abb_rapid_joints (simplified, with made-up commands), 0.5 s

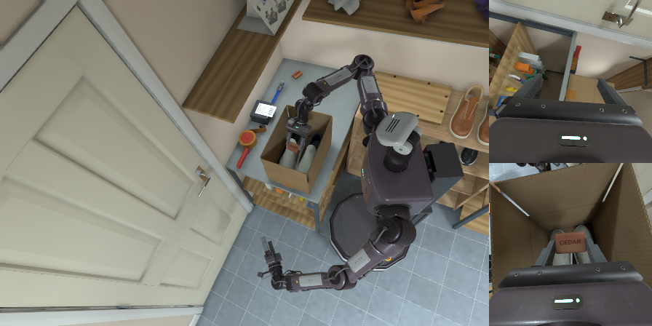R joints 80 90 -63 129 -67 21 -102, 424 -238 1082, 30 51 -80, 86 -51 0, 59. L joints 45 32 -84 34 14 72 -21, 606 177 817, 30 -95 -5, 13 -1 99, 110. Torso joints 736. Base. Camera 351 465 2394, 22 -42 -88, -97 -2 -23
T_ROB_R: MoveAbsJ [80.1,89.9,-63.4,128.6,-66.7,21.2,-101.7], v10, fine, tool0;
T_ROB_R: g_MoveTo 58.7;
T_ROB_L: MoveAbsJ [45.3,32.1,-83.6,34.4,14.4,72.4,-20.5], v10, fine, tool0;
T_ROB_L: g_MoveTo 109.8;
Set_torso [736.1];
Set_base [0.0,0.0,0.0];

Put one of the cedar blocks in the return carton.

T_ROB_R: MoveAbsJ [77.8,72.8,-73.1,123.7,-73.7,3.1,-98.1], v300, fine, tool0;
T_ROB_R: g_MoveTo 48.9;
T_ROB_L: MoveAbsJ [45.2,32.4,-83.6,34.9,14.6,72.2,-20.5], v10, fine, tool0;
Set_base [0.1,0.1,0.0];
